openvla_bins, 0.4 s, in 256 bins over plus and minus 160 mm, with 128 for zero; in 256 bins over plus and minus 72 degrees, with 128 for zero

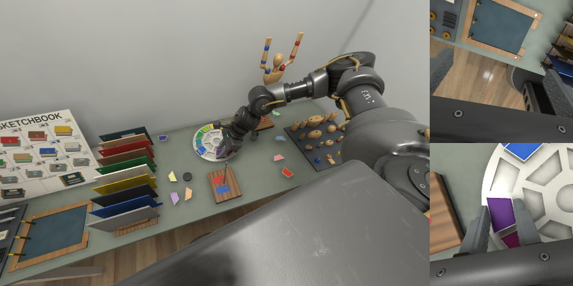R 25 38 708, -43 60 67, -17 -79 59, 29. L -569 110 329, 0 60 80, 91 -34 25, 110. Base. Head -25 53. Camera 639, 0 -60 -80

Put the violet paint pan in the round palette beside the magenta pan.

129 134 136 128 128 128 58 128 128 128 128 128 128 255 128 128 128 128 128
